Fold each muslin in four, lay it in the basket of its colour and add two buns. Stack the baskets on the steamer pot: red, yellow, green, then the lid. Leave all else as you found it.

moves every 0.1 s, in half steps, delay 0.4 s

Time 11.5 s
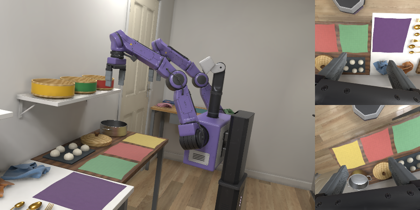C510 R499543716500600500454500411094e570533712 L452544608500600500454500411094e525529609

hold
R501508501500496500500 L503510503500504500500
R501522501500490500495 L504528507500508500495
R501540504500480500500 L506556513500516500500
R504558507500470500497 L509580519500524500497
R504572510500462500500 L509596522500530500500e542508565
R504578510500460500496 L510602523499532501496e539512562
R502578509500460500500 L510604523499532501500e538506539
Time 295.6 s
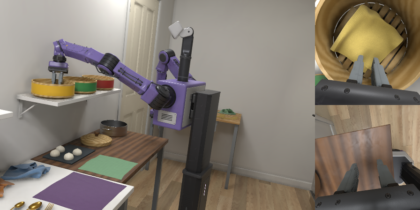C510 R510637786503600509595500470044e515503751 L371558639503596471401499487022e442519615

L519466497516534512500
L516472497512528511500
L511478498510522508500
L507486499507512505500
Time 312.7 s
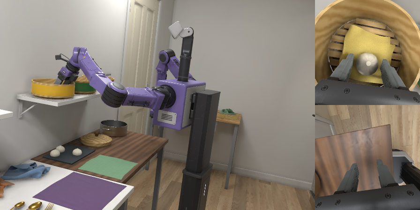C510 R511637786503600509595500470044e515504751 L378559626451586516531500595064e458547562

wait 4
Le507490496
Le509484495
Le512476495
hold
Le510478496
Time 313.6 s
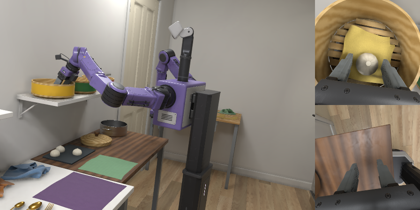C510 R511637786503600509595500470044e515504751 L378559626451586516531500595067e458547563

hold
Le510476496
Le510476496
Le513472496
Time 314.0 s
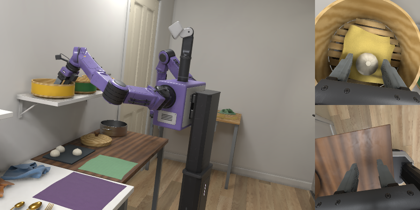C510 R511637786503600509595500470044e515504750 L378559626451586516531500595067e460543562

Le511472498
Le514470498
Le516464499
Le517460501
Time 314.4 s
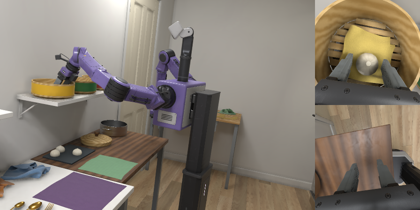C510 R510637786503600509595500470044e515503751 L378559626451586516531500595067e461538561

hold
hold
L501500499
hold
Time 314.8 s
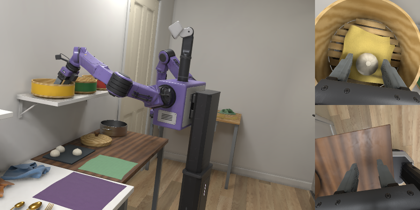C510 R511637786503600509595500470044e515504751 L378559626451586516531500595067e463534561

hold
L500500500
L500496500
L504484499
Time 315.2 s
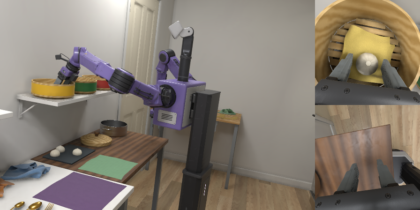C510 R511637786503600509595500470044e515503751 L378559626451586516531500595067e465531561

L510468496e501502499
L517450495e499508499
L524438494e494512500
L534432499e497506500
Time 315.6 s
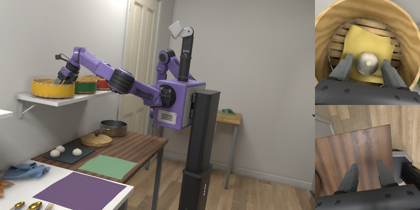C510 R511637786503600509595500470044e515503751 L378559626451586516531500595067e465531561

L548438505500500497500e496504501
L573454521498500489500e494498505
L595470533494500481500e492492510
L611488546491500475500e489490512
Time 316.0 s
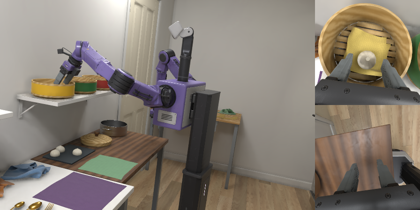C510 R511637786503600509595500470044e515504751 L381550625451586516531500595067e464532561

L619498552491500475500e488486516
L622506555492500473500e488484516
L622508555492500473500e492474518
L622510555492500473500e495466521
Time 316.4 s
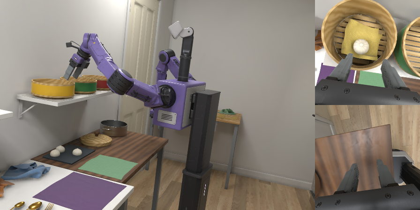C510 R510637786503600509595500470044e515504751 L397542630458590514531500595067e463532562

L620512553491500475500e494464524
L618524553492500473500e494466524
L606546550493500474500e493478519
L580580538495500480500e490504509
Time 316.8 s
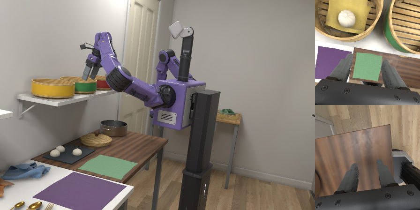C510 R511637786503600509595500470044e515504751 L415543638470595510530500595067e462530564

L552610525
L527628516
L515634508500500497500
L510636508500500497500
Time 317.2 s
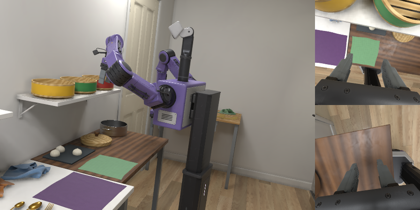C510 R511637786502600509595500470044e515504751 L434548647484599505530500595067e461524568

L510634508
L510634508500500497500
L508634506
L507634505
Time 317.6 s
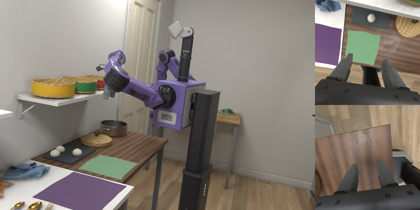C510 R510637786503600509595500470044e515504751 L439570650487599504530500595067e459530567

L505634506500500500500
L503634506499500499500
L495630507500502500500
L476618503502502509500
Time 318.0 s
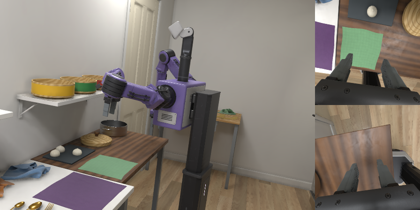C510 R511637786503600509595500470044e515504751 L441593651489599504530500595067e457538566

L452600497505502517497
L424578493510502529500
L404560489511502536500
L392546487512502540500
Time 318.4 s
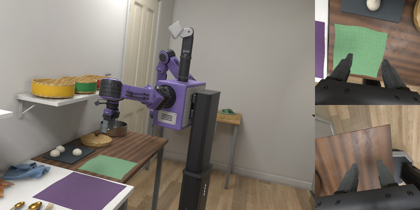C510 R511637786502600509595500470044e515504751 L441617652490599503530500595067e453542569

L385538488513502542500
L382536488513502542500e505528493
L380532489512504540500
L387530491510502532500
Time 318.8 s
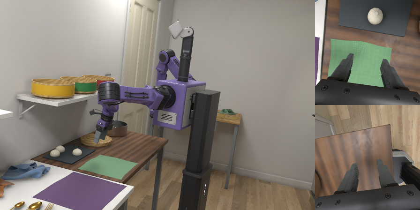C510 R511637786503600509595500470044e515504751 L428631651474596508532500595064e451547569

L393526494507502523500
L397524496505500514500
L398522497505500512497
L398520497505500509496
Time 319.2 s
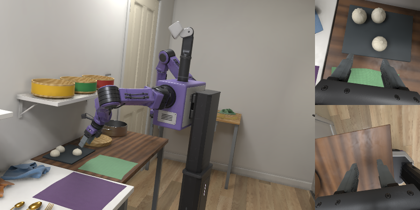C510 R511637786502600509595500470044e515503751 L408637650452587516533501594064e452551568

L404518498505500509500
L418514498504500507500e479508530
L439508501
L465502500
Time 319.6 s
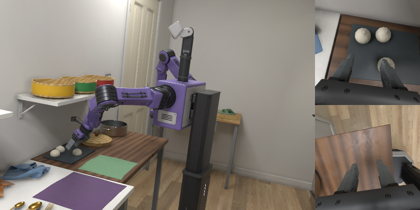C510 R511637786503600509595500470044e515504751 L391642649445581519534501594060e448551573

L484498501501500501503
hold
hold
hold
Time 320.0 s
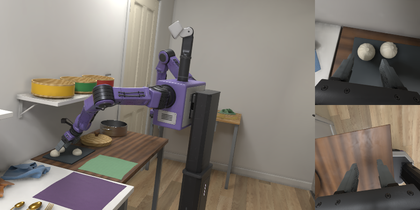C510 R510637786503600509595500470044e515503751 L378645649443579521534500594060e444552578

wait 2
L494506503500500500497
L487514504
L478526506
L473532506500500500497
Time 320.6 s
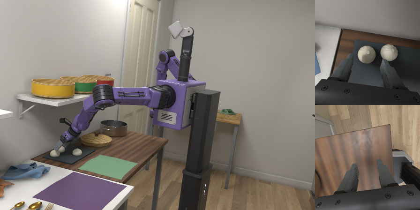C510 R510637786503600509595500470044e515503751 L377645649442579521534500594063e444552579

L475532509
L477528507
L480526507
L481524506
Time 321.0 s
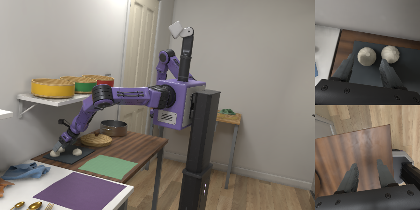C510 R511637786502600509595500470044e515503751 L374647649442579521534500594057e443553581

L486522505
L488516505
hold
hold
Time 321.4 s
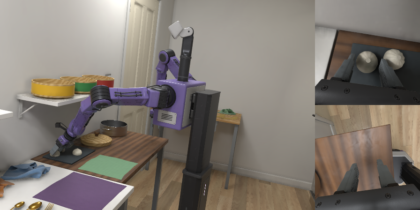C510 R511637786503600509595500470044e515503751 L370653651442579521534500594057e440555586

L500500500
hold
hold
L500500500500500500497
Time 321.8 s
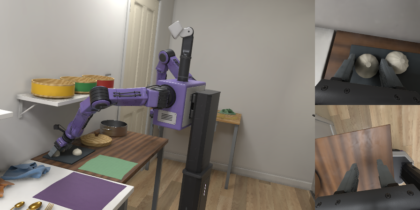C510 R511637786503600509595500470044e515503751 L368655651442579521534500594057e439557590

hold
hold
hold
L500500500500500500496
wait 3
L500500500500500500497
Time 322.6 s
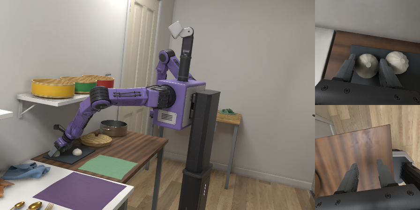C510 R511637786503600509595500470044e515503751 L368656651442579521534500594054e439557590

L500500500500500500496
L500500500500500500509
L500500500500500500497
L500500500500500500509
hold
L500500500500500500497
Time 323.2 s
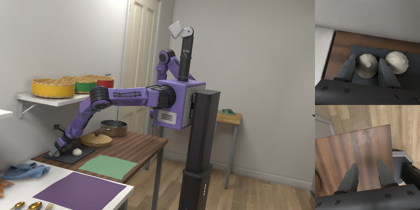C510 R511637786503600509595500470044e515503751 L368656651442579521534500594050e439557590

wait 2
L500500500500500500496
L500500500500500500509
L500500500500500500497
L500500500500500500496
L504494499500500500509
L510486496500500500497
L520472493
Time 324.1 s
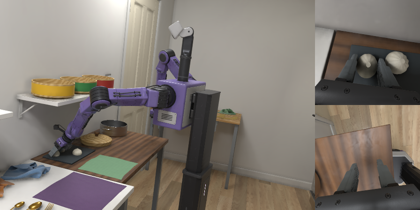C510 R511637786503600509595500470044e515503751 L368656651442579521534500594047e439557590

L530460489
L540452488
L546450488e527486449
L554454492
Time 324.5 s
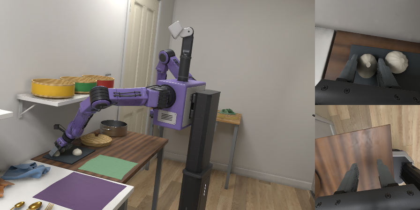C510 R510637786503600509595500470044e515503751 L369655651442579521534499594045e439556589

L564458494497500497500
L578462494496498493500
L594468497493498490500
L603472498494498487500
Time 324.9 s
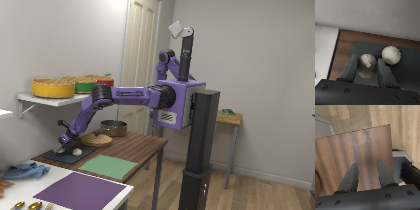C510 R511637786503600509595500470044e515503751 L375647649442579521534500594045e443553581

L609476502494500487500
L609476504494500484500
L610476506493500480500e519502480
L611472507490498474500e512500489
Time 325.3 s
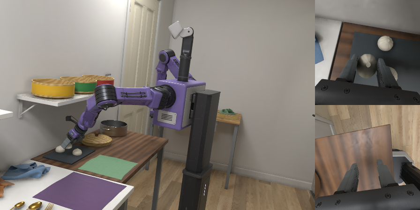C510 R510637786503600509595500470044e515504751 L388640648445581519533500594045e448551573

L613470509489498467500
L613464512488496463500
L611462513488496460500
L604454514488496460500
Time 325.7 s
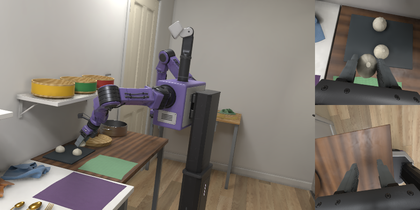C510 R511637786503600509595500470044e515504751 L407636649452586516533501594045e453550568

L594446512488498460500
L575426508490498468500
L552402504
L527382500
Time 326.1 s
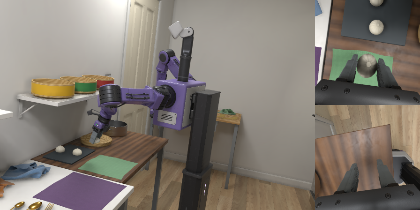C510 R511637786503600509595500470044e515504751 L426630651470595510532500595045e453548567

L511372498
L500368497
L495368497e515470492
L492366497500498500500
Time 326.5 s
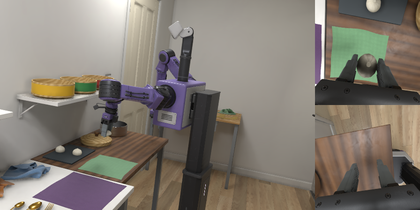C510 R510637786503600509595500470044e515504751 L440618652488599504531499595045e453543569

L493366495
L495366497
L495366497499500501500
L495366497500500503500
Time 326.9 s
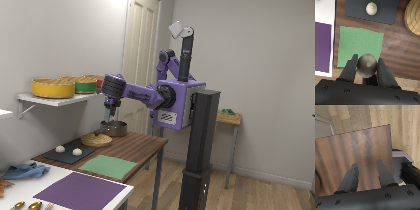C510 R511637786503600509595500470044e515504751 L441595652489599504531499595045e456538566

L495366497
L483372493501500501500e508458517
L465382488501500504500e500468518
L439406480504500510500e497488511
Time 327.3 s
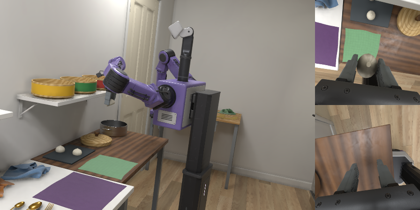C510 R511637786503600509595500470044e515504751 L440572651488599504530499595045e459531567

L412436474505500517500
L395466470506500522500
L386482468506500522500
L383492468506498522500
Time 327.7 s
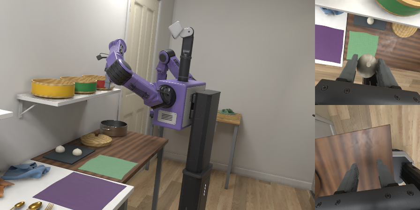C510 R511637786502600509595500470044e515504751 L438549650486599505530499595045e460523569

L381494467507498523500
L383496468507500523500
L383496468507500523500
L383494468507500523500
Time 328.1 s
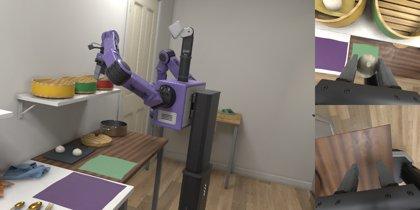C510 R511637786503600509595500470044e515503751 L421541645476597508531499595045e460524569

L381494467506500524500
L381494467506500524500
L381496467507500526500
L388504471507498523500
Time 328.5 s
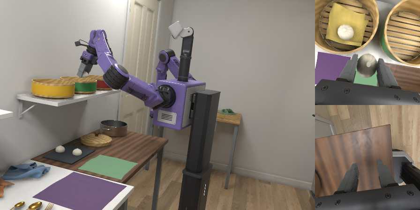C510 R511637786503600509595500470044e515503751 L401539639464593512531499595045e458528569

L401516476506498522500
L422530484505500517500
L444546494504500513500
L463550501502500509500
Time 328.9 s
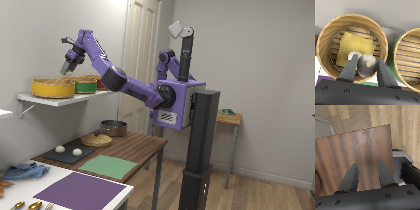C510 R511637786503600509595500470044e515503751 L381538634452586516531500595045e456531570

L477546504501500507500
L487532504
hold
hold
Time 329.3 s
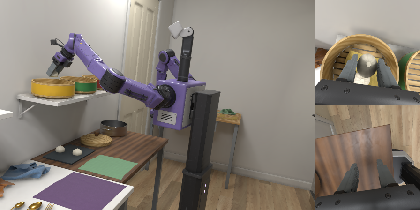C510 R510637786503600509595500470044e515503751 L366542630444581518531500595045e454533570

hold
L501508499
L501516499
L501528499
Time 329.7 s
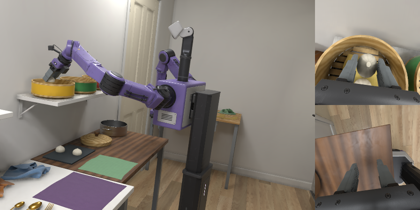C510 R510637786503600509595500470044e515503751 L363549631442579519531500595045e454536569

L503534500501500499500
L503540500500500497500
L503542500
L503536500
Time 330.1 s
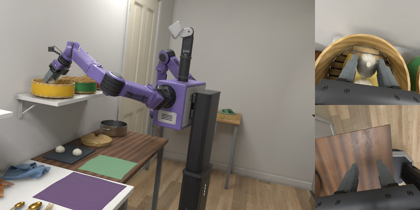C510 R511637786503600509595500470044e515503751 L363551631441579519531500595045e454536569

L501526499
L501514499
hold
hold
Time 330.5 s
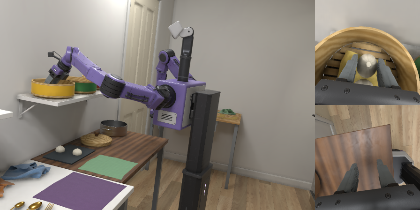C510 R511637786503600509595500470044e515503751 L363558631442580519531500595045e455538567

hold
L501500501500500500510
hold
L500500500500500500508
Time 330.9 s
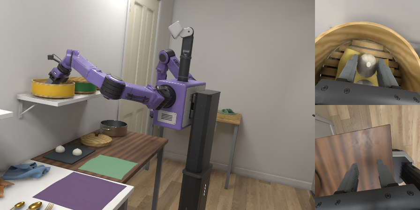C510 R511637786503600509595500470044e515503751 L364560631442580519531500595045e455540567

L500498500
L500496500
hold
L500496500
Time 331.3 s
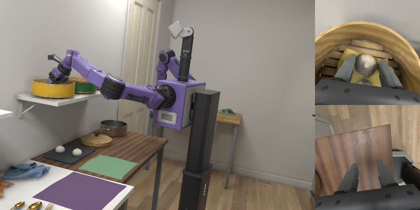C510 R511637786503600509595500470044e515503751 L364560631442580519531500595063e455540567

hold
hold
hold
hold
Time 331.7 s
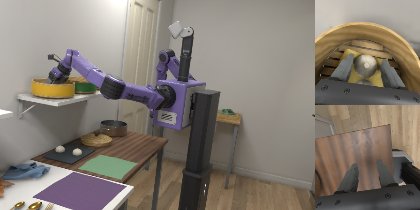C510 R511637786503600509595500470044e515503751 L364560631442580519531500595063e455540567

R493502498
R478508493503498503500
R453516486505492506500
R425526473508488512500
R399532459510484518500
R377538438512484522500
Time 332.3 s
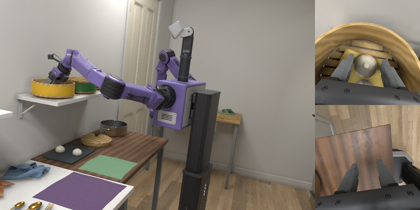C510 R510637786502600509595500470044e515504751 L364560631442580519531500595063e455539567

R360538416513484523500
R352536389511486525500e464540492
R352530359509490525500e465544497
R363522333506494524500e469548504
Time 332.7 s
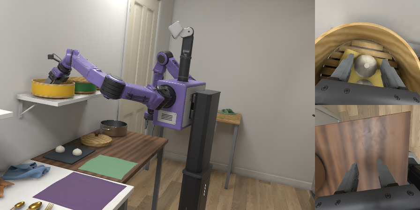C510 R496641780494599514597509477044e512506751 L364560631442580519531500595063e455539567

R380510312502500520500e469552501
R403496297496504514500e469554498
R429482287493508507500e469556496
R456470284490510498500e469558490
